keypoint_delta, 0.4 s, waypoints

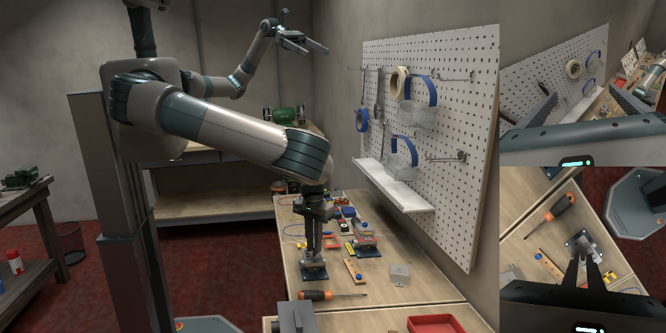R 159 611 938, -1 100 0, -70 0 71, 18. L 259 7 1355, 63 46 -63, -70 0 -71, 128. Base. Camera 700, -3 32 95, 100 9 0

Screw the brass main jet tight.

R500500500479500508522500493 L500500500500500500500500500 B500500500
